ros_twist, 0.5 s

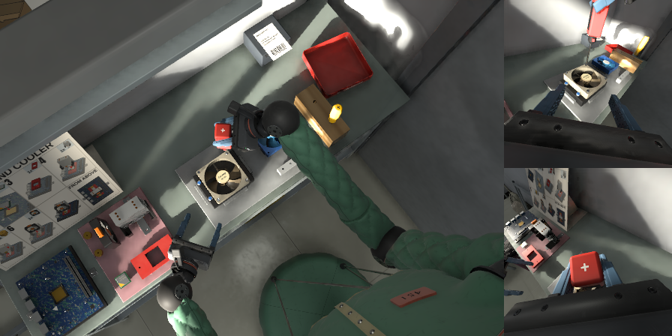R 669 67 1057, 40 62 -67, 84 -54 0, 42. L 498 222 949, 63 -68 -38, -74 -68 0, 81. Base. Camera 330 166 2135, 19 -12 -97, -50 -87 0

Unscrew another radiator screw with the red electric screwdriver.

right_twist: {linear: {x: 0.001, y: 0.001, z: -0.014}, angular: {x: 0.00, y: 0.00, z: 0.00}}
right_gripper: {position: 0.031}
left_twist: {linear: {x: 0.000, y: 0.000, z: 0.000}, angular: {x: 0.00, y: 0.00, z: 0.00}}
left_gripper: {position: 0.081}
cmd_vel: {linear: {x: 0.000, y: 0.000}, angular: {z: 0.000}}
